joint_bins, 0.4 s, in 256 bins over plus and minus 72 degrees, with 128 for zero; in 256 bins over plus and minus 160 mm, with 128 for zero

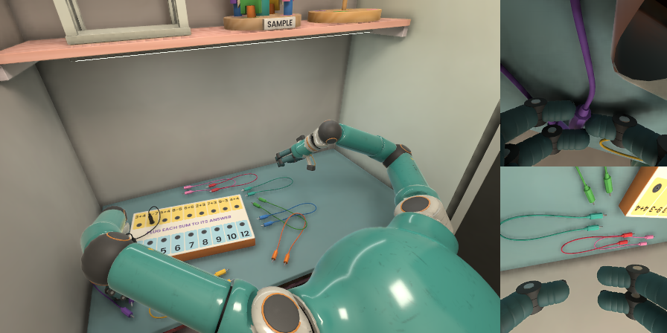R joints 94 74 -29 124 69 -88 -18, 572 -180 192, 66 20 -72, -1 96 26, 22, tips 0 -20 129, 12 19 131, -12 19 131. L joints 131 71 -127 65 123 -100 104, 488 442 6, -58 11 -81, 5 -98 -17, 1, tips 0 10 129, 12 -14 129, -12 -2 125. Torso joints 300. Base. Camera -77 374 716, 72 -44 -54, -55 -84 -4

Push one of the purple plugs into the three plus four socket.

128 128 128 128 128 128 128 45 128 128 128 128 128 128 128 128 128 130 129 128 129 127 126 129 0 128 135 133 128 122 131 128 126 128 128 128 128 128
